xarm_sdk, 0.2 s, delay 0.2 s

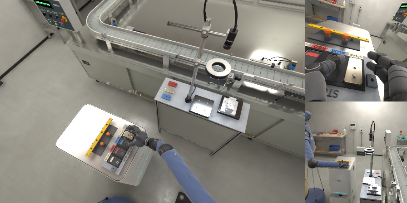R 700 -158 5, 30 88 -36, 95 -25 18, 58, tips 0 -41 177, 15 39 178, -15 40 178. Base. Camera 362 -465 1111, 49 12 -86, 13 -99 -7
arm.set_servo_cartesian([700.4, -157.9, 4.8, 152.8, -66.2, 100.4])
arm.set_gripper_position(321)
arm.move_thumb(0.0, -40.8, 176.7)
arm.move_index(15.2, 38.9, 178.3)
arm.move_middle(-15.2, 39.6, 178.3)
base.move(0.0, 0.0, 0.0)

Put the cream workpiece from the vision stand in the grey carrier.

arm.set_servo_cartesian([728.0, -180.6, 51.7, 153.4, -65.7, 91.1])
arm.set_gripper_position(481)
arm.move_thumb(0.0, -54.9, 176.6)
arm.move_index(15.2, 53.9, 177.7)
arm.move_middle(-15.2, 53.6, 178.3)
base.move(0.1, -0.1, 0.0)
